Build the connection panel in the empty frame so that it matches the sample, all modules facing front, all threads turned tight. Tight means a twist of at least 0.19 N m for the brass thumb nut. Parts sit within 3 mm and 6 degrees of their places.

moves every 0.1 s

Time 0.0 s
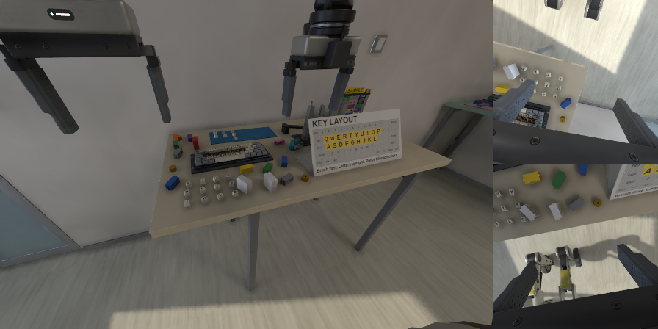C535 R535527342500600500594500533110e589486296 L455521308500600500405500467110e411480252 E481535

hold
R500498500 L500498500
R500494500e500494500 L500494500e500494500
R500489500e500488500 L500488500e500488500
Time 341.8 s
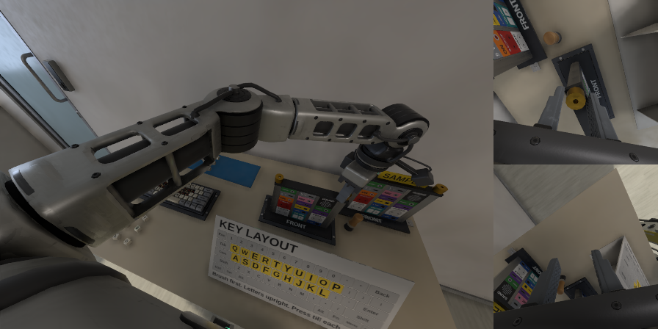C545 R611575262500600500437500422044e624529191 L566592315500600501426500432031e495532310 E519545

L500500500500442500500
L500500500500442500500
L500500500500443500500e498504500
L500500500500443499500
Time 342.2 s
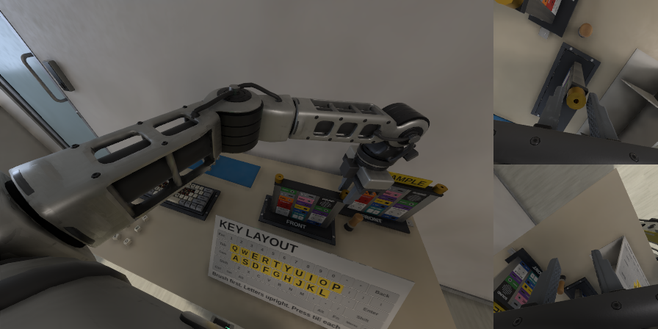C545 R611575262500600500437500422044e624529191 L566592315500600500502500400031e495532310 E519545

L500501500500443500500
L500500500500443500500
L500500499500443500500
L500500500500443500500
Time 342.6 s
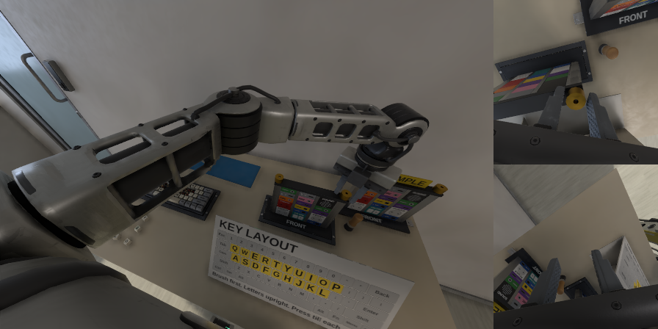C545 R611575262500600500437500422044e624529191 L566592315500600500576500436031e494533310 E519545

L500500500500442500500
L500500500500442500500
L500500500500443500500
L500500500500443500500
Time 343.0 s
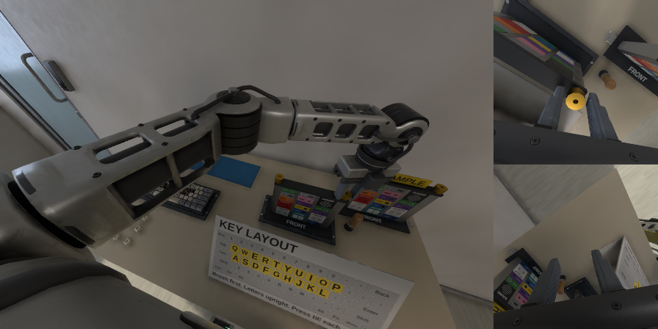C545 R611575262500600500437500422044e624529191 L566592315500600500599500515031e495533310 E519545

L500500500500443500500
L500500500500443500500
L500500500500443500500
L500500500500447500500
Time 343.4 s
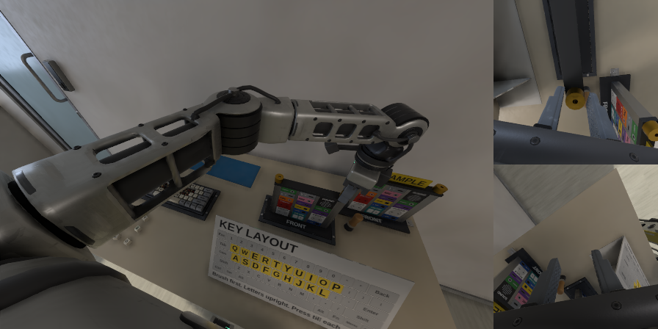C545 R611575262500600500437500422044e624529191 L566592315500600500554500584031e495533310 E519545

L500500500499466500500
L500500500499487500500
L500500500500498500500
hold
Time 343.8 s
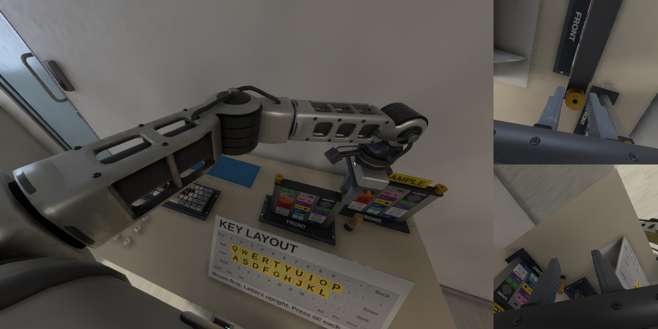C545 R611575262500600500437500422044e624529191 L566592315500600499526501597031e495533310 E519545

L500500500500504500468
L500500500500524500500
L500500500500545500500
L500500500500555500500
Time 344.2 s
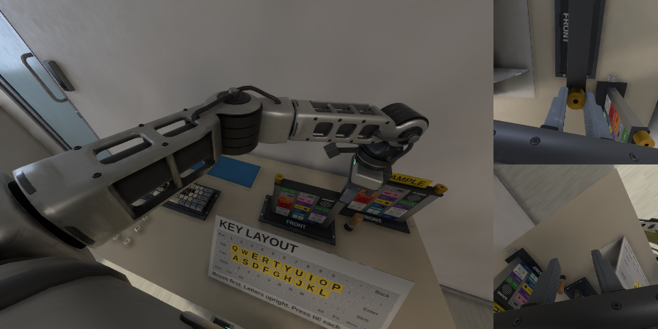C545 R611575262500600500437500422044e624529191 L566592315500600499557501582022e495533310 E519545

L500500500500557500500
L500500500500558500500
L500500500500558500500
L500500501500557500500
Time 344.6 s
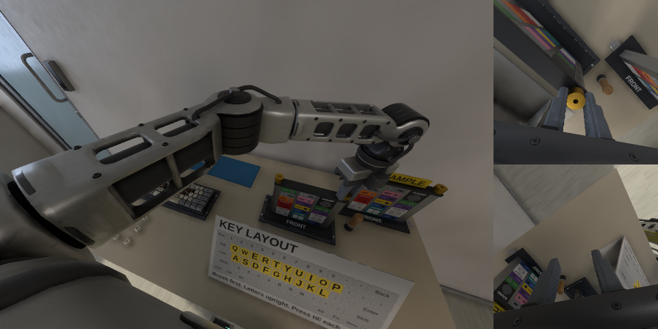C545 R611575262500600500437500422044e624529191 L566592315500600500599501512022e495532310 E519545

L500500501500557500500
L500500501500557500500
L500500500500557500500
L500500500500557500500
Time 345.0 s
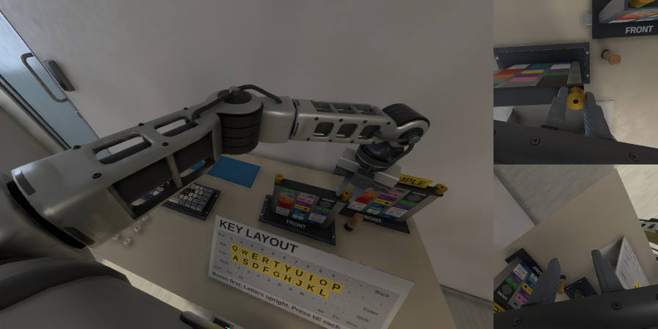C545 R611575262500600500437500422044e624529191 L566592315500600500575500433022e495532310 E519545

L500500500500557500500
L500500501500558500500
L500500501500558500500
L500500501500557500500
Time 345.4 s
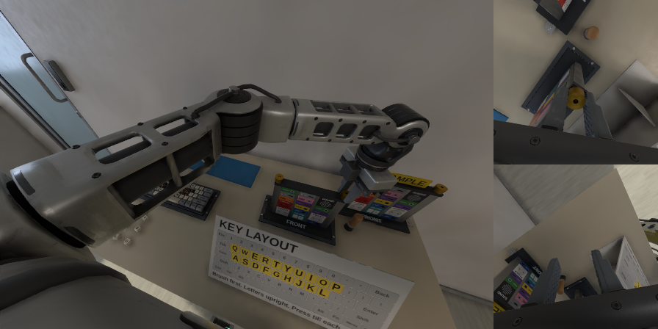C545 R611575262500600500437500422044e624529192 L566592315500600500499500400022e495532310 E519545

L500500500500557500500
L500500500500557500500
L500500500500557500500
L500500500500557500500
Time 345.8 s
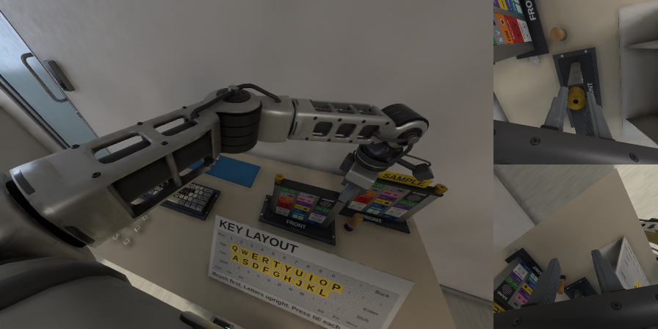C545 R611575262500600500437500422044e624529191 L566592315500600500425500434022e494532310 E519545

L500500500500557500500
L500500500500558500500
L500500500500558500500
L500500500500557500500
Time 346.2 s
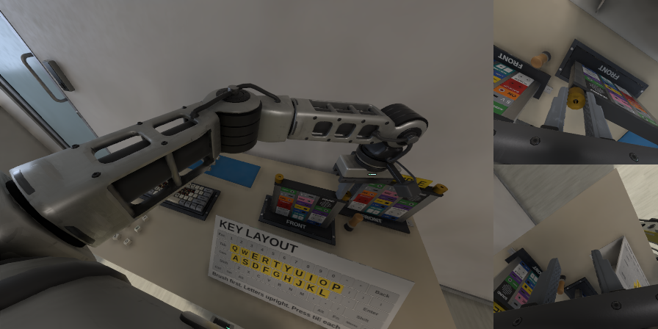C545 R611575262500600500437500422044e624529191 L566592315501600500400501503022e494532310 E519545

L500500500500557500500
L500500500500557500500
L500500500500553500500
L500500500500534500500
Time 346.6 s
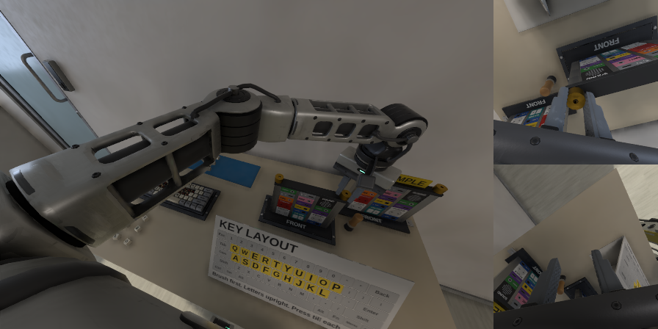C545 R611575262500600500437500422044e624529191 L566592315500600500442501582022e494532310 E519545

L500500500500513500500
hold
hold
L500500500500476500510
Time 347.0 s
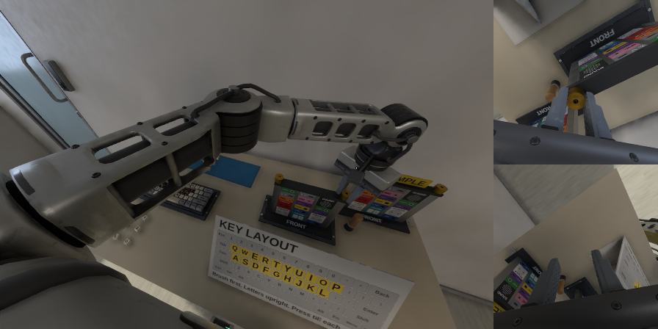C545 R611575262500600500437500422044e624529191 L566592315500600500452501588022e494532310 E519545

L500500500500453500500
L500499500500444500500
L500499500500443500500
L500500501500442500500
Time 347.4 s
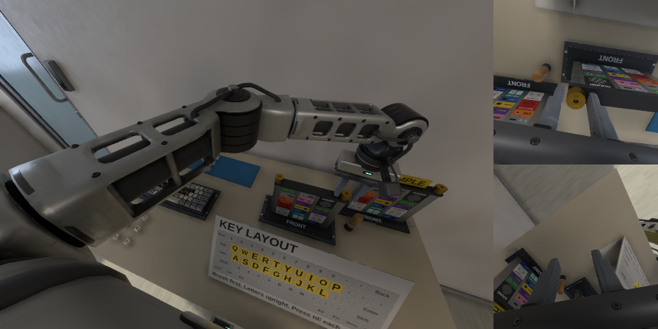C545 R611575262500600500437500422044e624529191 L566592315500600500405500531032e494532310 E519545

L500500501500443500500
L500500500500443500500
L500500499500443500500
L500500499500443500500
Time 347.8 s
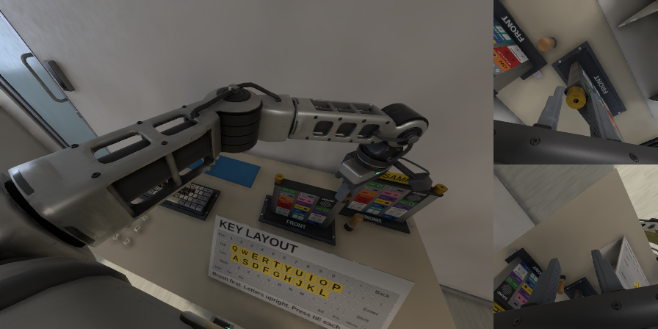C545 R611575262500600500437500422044e624529191 L566592315500600500414500449032e494532310 E519545

L500500500500443500500e499503500
L500500500500442500500
L500500500500442500500
L500500500500443500500
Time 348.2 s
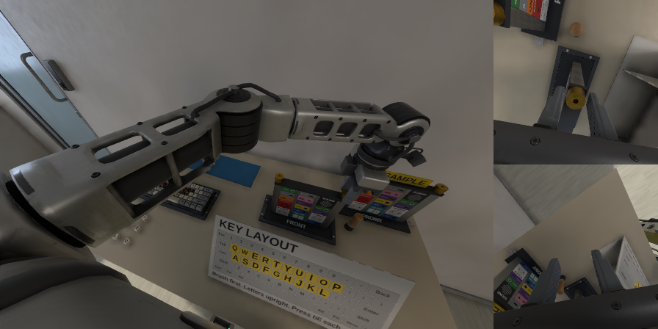C545 R611575262500600500437500422044e624529191 L566592315500600500472500404032e495532310 E519545

L500500500500443500500
L500500500500443500500
L500500500500443500500
L500500500500443500500
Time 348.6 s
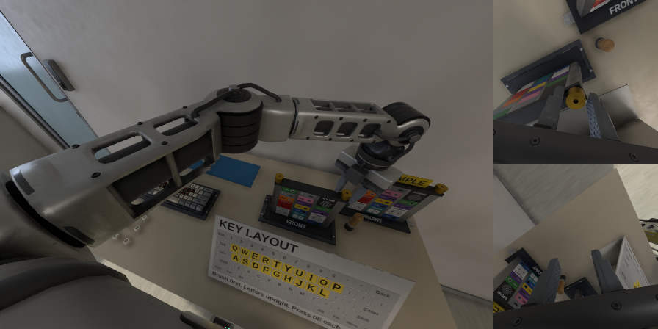C545 R611575262500600500437500423044e624529191 L566592315500600500561500421032e495532310 E519545

L500500500500443500500
L500500500500443500500
L500500500500443500500
L500500500500442500500
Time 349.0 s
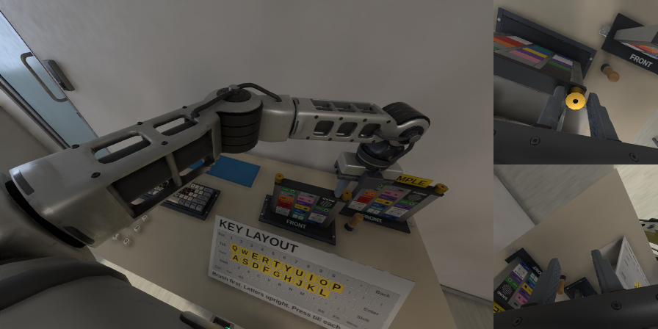C545 R611575262500600500437500422044e624529191 L566592315500600500600500494032e495532310 E519545

L500500500500442500500
L500500500500443500500
L500500500500443500500e499503500
L500499500500443500500
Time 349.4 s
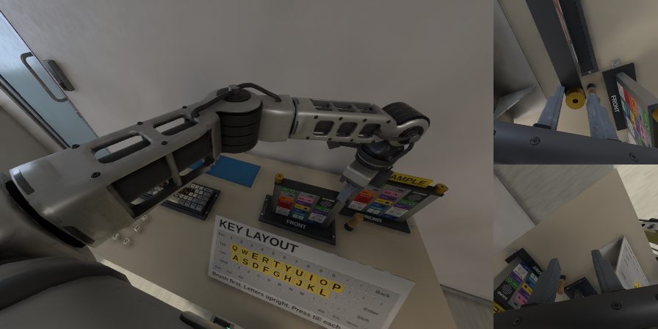C545 R611575262500600500437500422044e624529192 L567592315500600500570500571032e495532310 E519545

L499500500500447500500
L500500500500466500500
hold
L500500500
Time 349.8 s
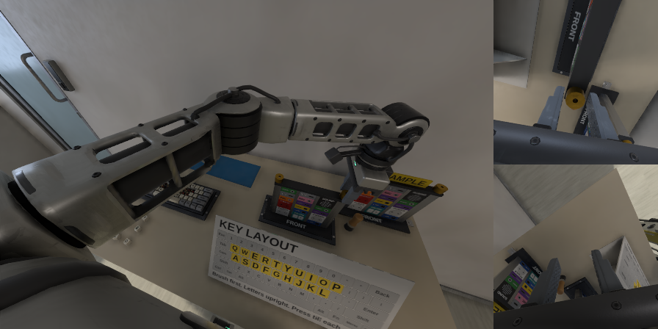C545 R611575262500600500437500422044e624529191 L566592315500600500526500596032e495533310 E519545

L500500500499500500500
hold
hold
hold
hold
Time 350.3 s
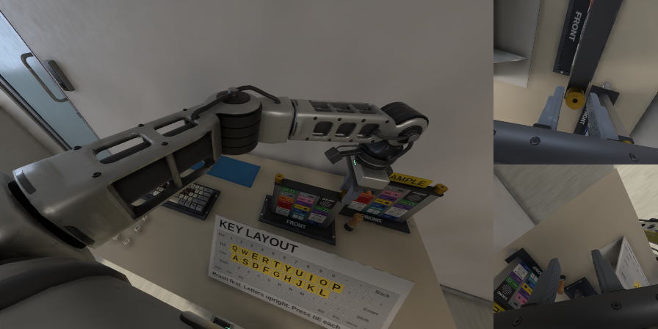C545 R611575262500600500437500422044e624529191 L566592315500600499526501596032e495533310 E519545

L500500500501523500468
L500500500501547500500
L500500500500556500500
L500500500500556500500
